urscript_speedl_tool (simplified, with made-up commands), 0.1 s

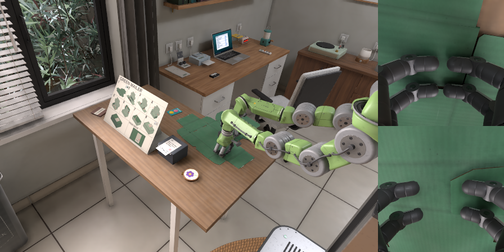R 305 937 1198, -15 97 19, 61 24 -76, 45, tips 18 -31 131, 18 31 131, -18 31 132, -18 -31 130. L 252 957 1024, 0 100 1, -67 0 -74, 8, tips 18 13 126, 18 -10 126, -18 -10 126, -18 11 126. Base. Camera 953, 4 60 80, 100 -7 0

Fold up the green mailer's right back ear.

right: speedl(in_tool([0.000, 0.003, -0.003, 0.00, 0.00, 0.00]), a=5)
right: rq_move(162)
right: set_thumb([0.000, 0.000, 0.000])
right: set_index([0.000, 0.000, 0.000])
right: set_middle([0.000, 0.000, 0.000])
right: set_ring([0.000, 0.000, 0.000])
left: speedl(in_tool([0.000, 0.000, 0.000, 0.00, 0.00, 0.00]), a=5)
left: rq_move(225)
left: set_thumb([0.000, 0.000, 0.000])
left: set_index([0.000, 0.000, 0.000])
left: set_middle([0.000, -0.018, 0.003])
left: set_ring([0.000, 0.000, 0.000])
set_base([0.000, 0.000, 0.00])
